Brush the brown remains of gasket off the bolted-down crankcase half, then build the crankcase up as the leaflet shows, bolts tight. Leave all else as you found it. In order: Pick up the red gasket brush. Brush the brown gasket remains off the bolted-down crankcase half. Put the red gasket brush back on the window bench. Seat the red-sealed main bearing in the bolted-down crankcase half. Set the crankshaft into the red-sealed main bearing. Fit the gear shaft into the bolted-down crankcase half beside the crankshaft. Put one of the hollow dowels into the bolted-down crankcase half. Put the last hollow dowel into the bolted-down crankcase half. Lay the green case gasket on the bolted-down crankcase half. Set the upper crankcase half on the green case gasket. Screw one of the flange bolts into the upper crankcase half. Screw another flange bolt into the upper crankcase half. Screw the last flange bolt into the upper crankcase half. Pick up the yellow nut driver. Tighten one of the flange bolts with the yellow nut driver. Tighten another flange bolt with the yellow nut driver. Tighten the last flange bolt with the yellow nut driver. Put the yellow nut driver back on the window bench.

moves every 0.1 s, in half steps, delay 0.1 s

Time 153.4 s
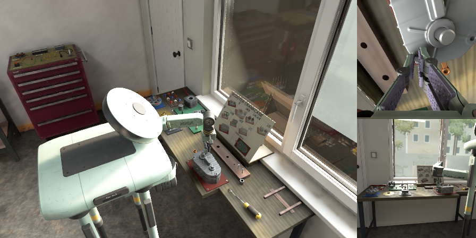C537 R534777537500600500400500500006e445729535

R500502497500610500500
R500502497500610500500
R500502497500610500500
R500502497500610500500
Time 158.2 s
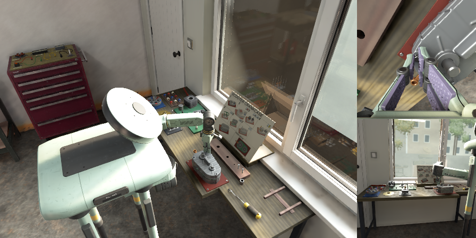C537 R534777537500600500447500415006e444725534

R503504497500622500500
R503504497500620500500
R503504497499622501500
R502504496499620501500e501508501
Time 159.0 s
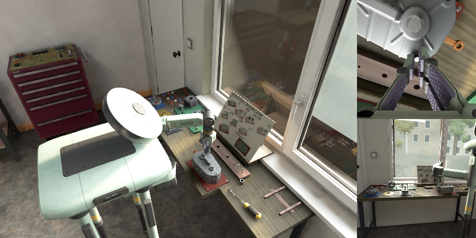C537 R534778537500600500430500571006e445729535

R500504497499612501500
R500504497499572501500
hold
R500504497500506500500
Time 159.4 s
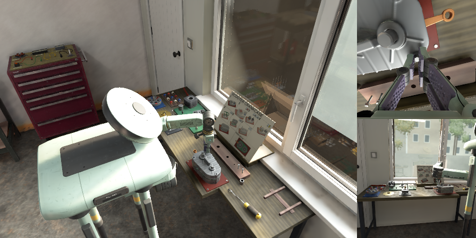C537 R534778537500600500486500599006e445730535

hold
R501504499500494500510
R501504499500452500500
R501502499500408500500
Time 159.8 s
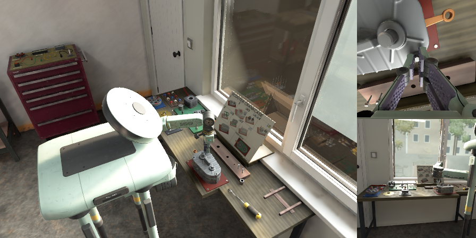C537 R534778536500600500479500598008e445730535

R501504501500388500500
R500504506500382500500
R498504504500382500500
R497504503500380500500
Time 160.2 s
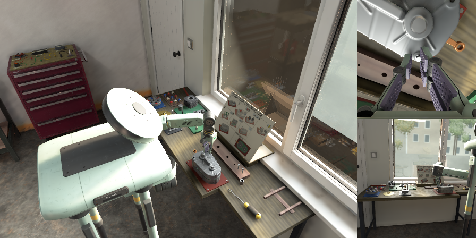C537 R535777536500600500413500550016e445726534

R497504503500380500500
R496504501499384499500
R496502501499384499500
R497502500499382501500
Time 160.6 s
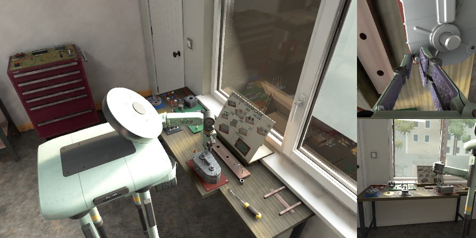C537 R535778537501600500407501463015e444721533

R497502500499380501500
R497502500500382500500
R499502499500380500500
R499502499500382500500
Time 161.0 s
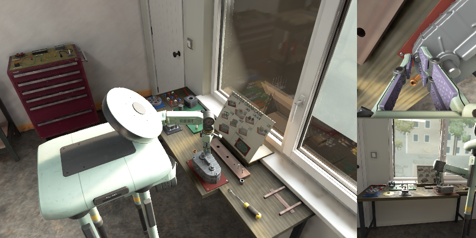C537 R534778537500600500472500404015e444716532

R499502499500384500500
R500502497499382501500
R500502497500382500500e501496499
R500502497500382500500e499504501
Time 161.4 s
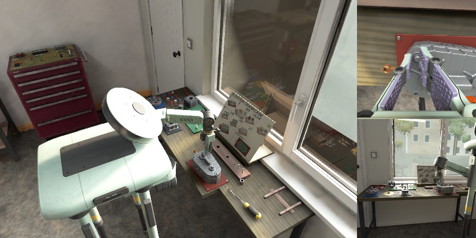C537 R534778537500600500556500417015e444708530

R500502497500382500500e500500500
R500502497500384500500e501504501
R500502500500380500500
R500500500500380500484e499504501
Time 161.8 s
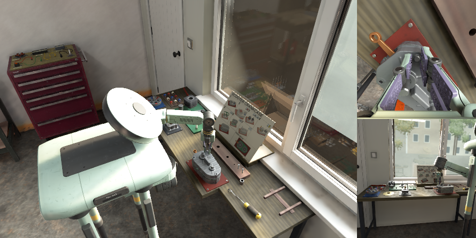C537 R534778536500600500600500492016e444709530

R500498500500382500500e501504501
R501500499500398500500
R499502499500480500500
R497502500500572500500
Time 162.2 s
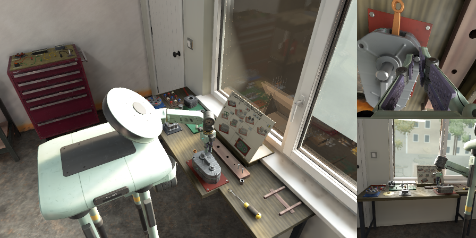C537 R534778537500600500578500563009e444708529

R499502501499612501500
R499502501499620501500e498542513
R499502501500622500500
R500502503500620500500
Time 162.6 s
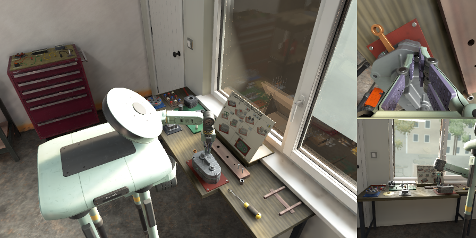C537 R534778537500600500599500488007e444714531

R501502501500620500500
R501502501500620500500
R501502501500620500500
R501502501500620500500
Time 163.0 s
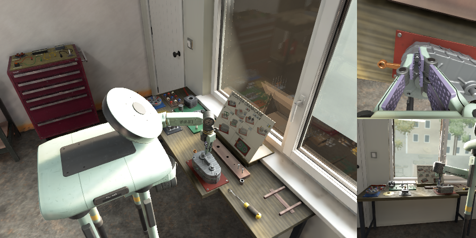C537 R534778537500600500552500415007e444720533

R503502500500622500500
R503502500500618500500
R503502500499618499500
R504502499499620499500
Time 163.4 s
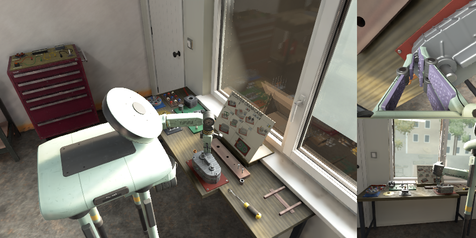C537 R534778537500600500465500406007e444725534

R503502497500620500500
R503502497500622500500e507526505
R503502497500618500500
R503502497500618500500e501510501
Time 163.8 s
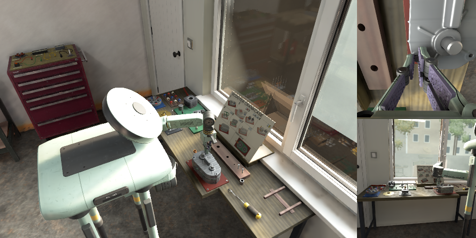C537 R534778537500600500405500470007e445729535

R502502496500618500500e497482497
R502502496500622500500
R500502497499620501500
R500502497499620501500
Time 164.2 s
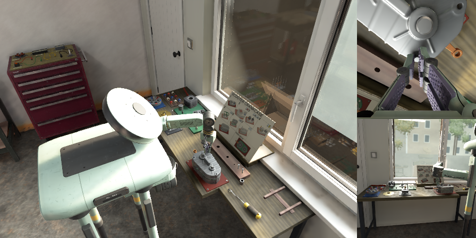C537 R534778537500600501417500555007e445729534

R500502497500620500500
R500502497500614500500
R500502497499570501500
R500502497500526500500
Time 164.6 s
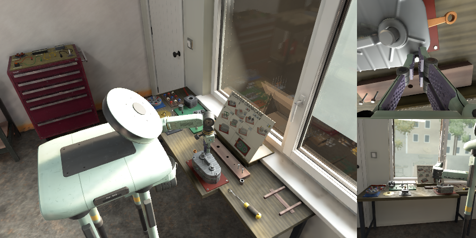C537 R534778537500600500484500599007e445732535

hold
hold
R500500500
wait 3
R501502499500450500510
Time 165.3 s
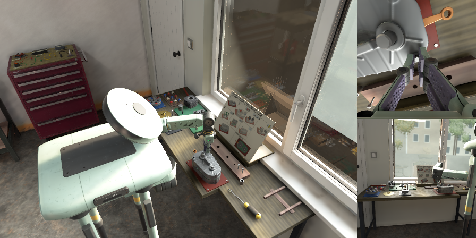C537 R534778537500600501489499599006e445733535

R501502499500400500500
R501502499499384499500
R501504501499382499500
R498504504499382501500
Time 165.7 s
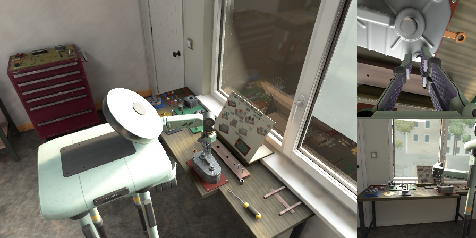C537 R535778536501600500427500569016e445730535

R498504504499382501500
R497504503500382500500
R497504503500382500500
R497504500499382501500
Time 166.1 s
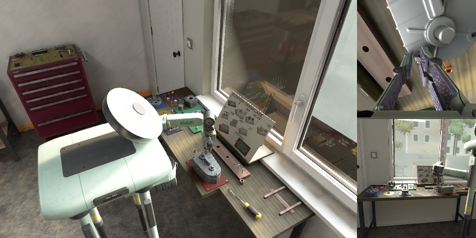C537 R535778537500600500401500486016e445726534

R497504500500380500500
R497504500500380500500
R497504500500380500500
R499504499499380501500
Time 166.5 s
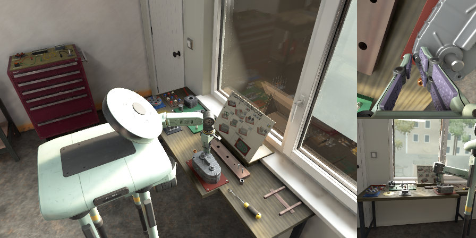C537 R534778537500600500450500414016e444721533

R499504499500382500500
R499504499500382500500
R499504499500380500500e499476493
R500504497500382500500
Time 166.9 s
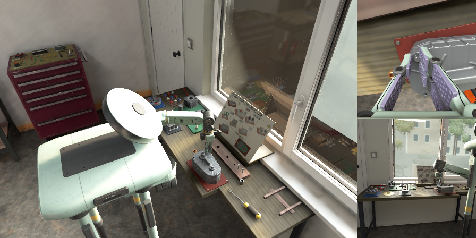C537 R534778537500600500536500407015e444714531

R500504497500380500500
R500504497500380500500e500482494
R500502497500380500500e499504501
R500502497500382500500
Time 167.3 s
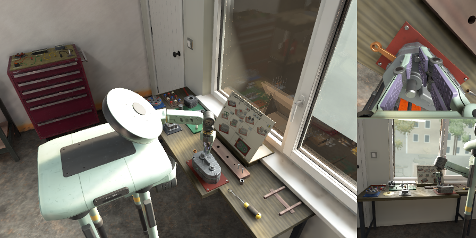C537 R534778537500600500596500471015e444709530

R501504499500382500483e499504501
R501504499500382500500e500506503
R501504499499396499500
R499504499500480500500
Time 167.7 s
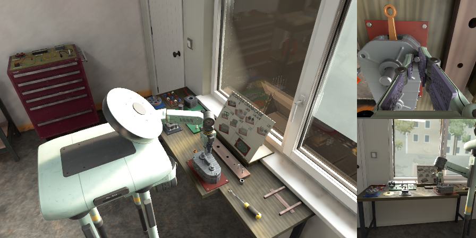C537 R534778537500600500584500555009e444709530

R500504500500570500500
R500504500499612501500
R500504500499622501500
R500504500500622500500e497542511
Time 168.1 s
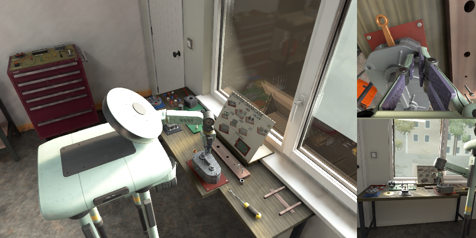C537 R534778537500600500600500510007e444711531

R501504501500620500500
R501504501500620500500
R501504501500620500500
R501504501499620501500
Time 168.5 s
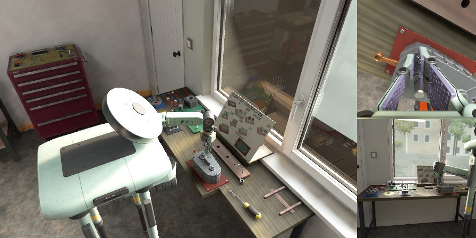C537 R534778537500600501570500428007e443719532

R503504500499622501500
R503504500500622500500
R503504500499622499500
R503504500500622500500
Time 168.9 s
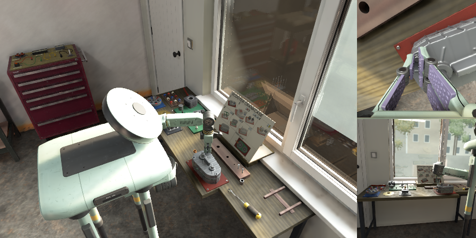C537 R534778537500600500488500401007e444724534

R504504499500622500500
R503504497500622500500
R503504497500622500500e504530504
R503504497499620501500
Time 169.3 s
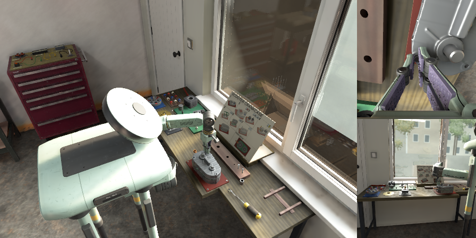C537 R534778537500600501414500449007e445728534

R503504497499620501500e501508501
R500504497499620499500e497486497
R500504497499620499500
R500506497500622500500
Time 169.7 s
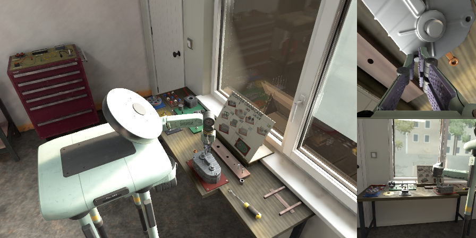C537 R534778537500600500406500534006e445729535

R500506497499622501500
R500506497499618501500
R500506497500612500500
R500504497500570500500
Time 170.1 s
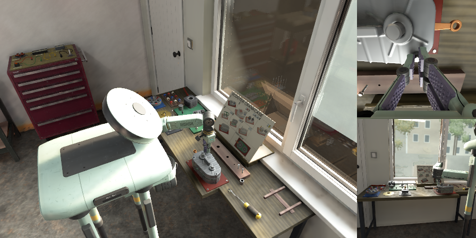C537 R534778537500600500468500595006e445732535

R500504497500526500500
hold
hold
R500500500500500500500
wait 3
R501502499499454501510
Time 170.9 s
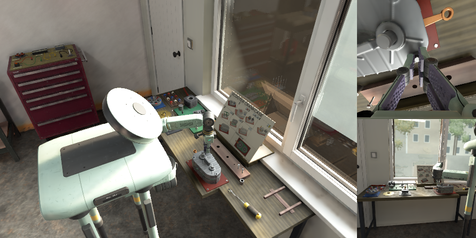C537 R534778537500600500488500599006e445733535

R501504499499406501500
R503504500500386500500
R500506503500382500500
R498506504500384500500
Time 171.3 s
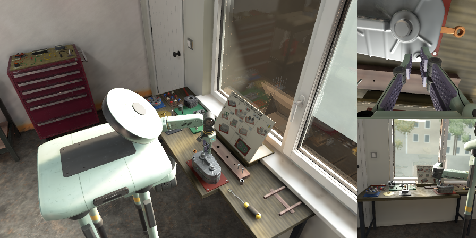C537 R535778536500600500437500578016e445731535

R498506504500386500500
R497506503500386500500
R499506501500386500500
R499504501500384500500
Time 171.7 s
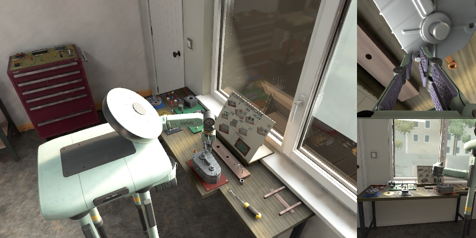C537 R535778537500600500400500502016e445727534

R499504501500384500500
R497506500500386500500
R497506500500382500500
R499506499500386500500
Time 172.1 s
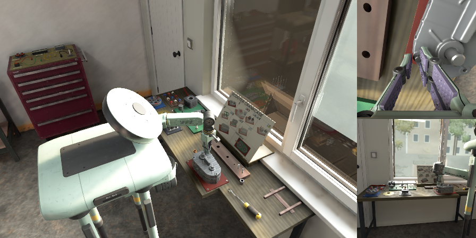C537 R534778537500600501435500424015e444722533

R499504499499386499500
R499504499499384499500e497482494
R499504499500386500500
R500504500500384500500
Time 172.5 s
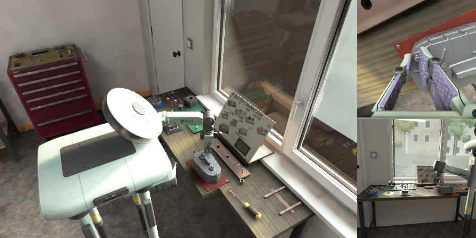C537 R534778537500600500516500401015e444717532

R501504499500384500484
R501504499500386500500
R500504500500400500500
R499506501500480500500
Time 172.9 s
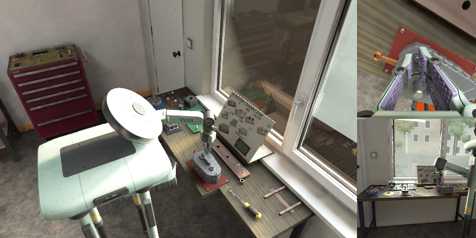C537 R534778537500600500586500448011e444710530

R501506501500568500500
R501506501500608500500
R501506501500618500500
R501506501500616500500
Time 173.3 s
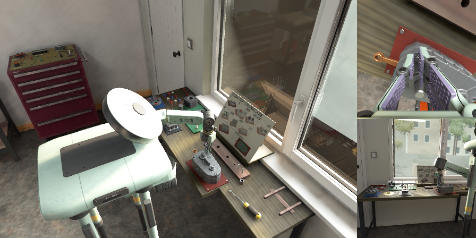C537 R534778537500600500569500428007e444712530

R501506501500616500500
R501506501500616500500
R503506500500616500500
R503506500500616500500
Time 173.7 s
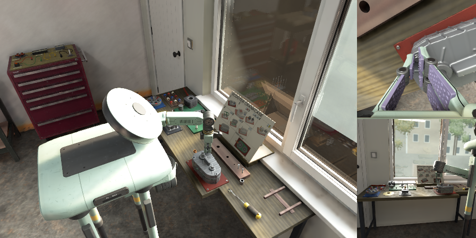C537 R534778537500600500489500401006e444718532

R503506500500618500500
R503506500500616500500
R503506500500618500500
R503506500500616500500
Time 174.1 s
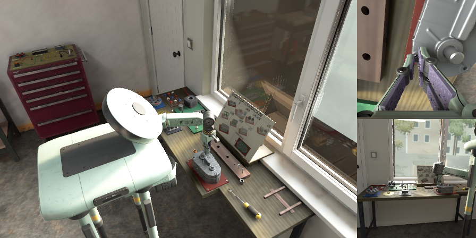C537 R534778537500600500417500444006e444723533

R501506499500618500500
R501506499500616500500
R501506499500616500500
R501506499500620500500
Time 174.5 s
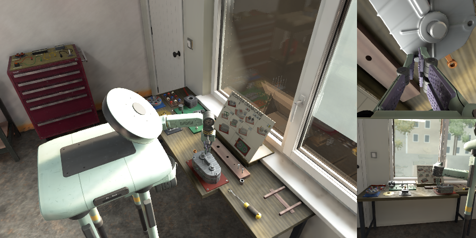C537 R534778537500600500403500526006e444727534

R501506499500618500500
R501506499500616500500
R500506500500610500500
R500506500500572500500
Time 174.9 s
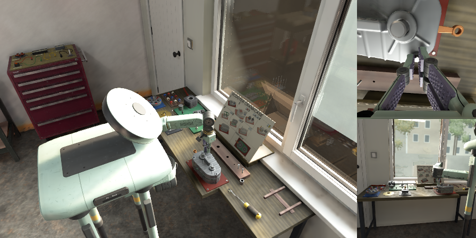C537 R534778537500600500458500591006e445731535

hold
hold
R501506499500502500500
R500500500500500500500
hold
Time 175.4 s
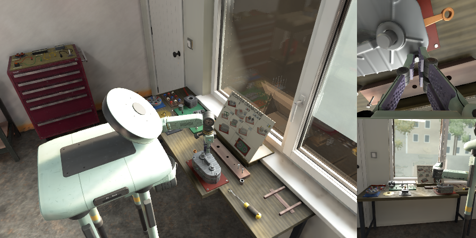C537 R534778537500600500487500599006e445732535

hold
hold
R500504500500456500510
R503504500500410500500
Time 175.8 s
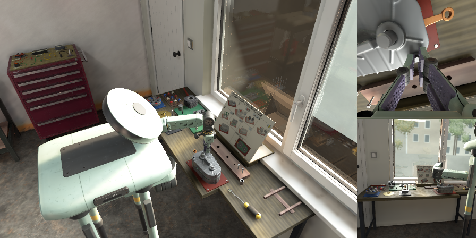C537 R534778537500600500483500599006e445732535

R503506500500392500500
R501506501500392500495
R498506504500390500486
R498506504500404500500
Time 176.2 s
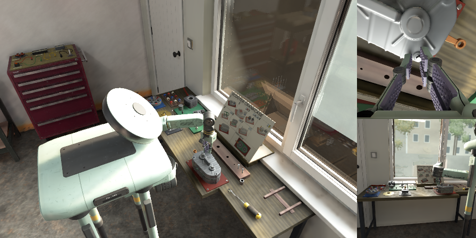C537 R535778536500600500417500556014e445729535

R500506500500484500500
R501506499500562500500
R501506499500602500500
R500506500500610500500
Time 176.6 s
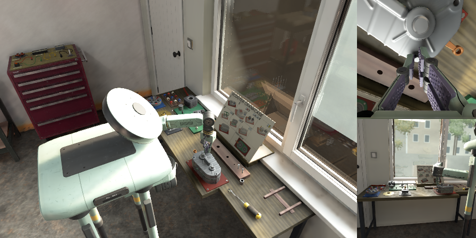C537 R534778537500600500420500560007e444728534

R500506500499610501500
R500506500500602500500
R500506500500566500500
R501506499500524500500
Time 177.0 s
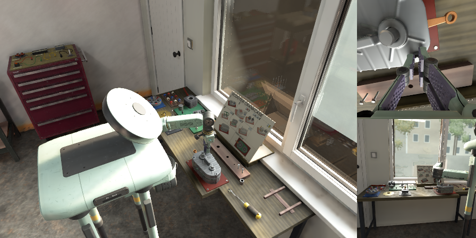C537 R534778537500600500483500599007e445732535

hold
hold
R500500500500500500500
hold
hold
